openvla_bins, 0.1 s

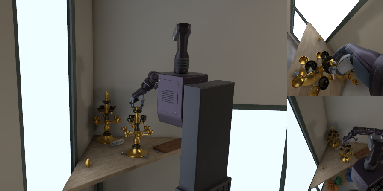R -35 68 1761, -2 98 20, -97 3 -23, 26, tips 11 20 104, 20 58 105, 5 59 105, -9 36 47, -18 35 43. Base. Camera 704, 2 -98 -20

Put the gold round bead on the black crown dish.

128 128 128 128 128 128 123 128 128 128 128 128 128 128 127 128 128 128 128 128 127 131 128 128 128
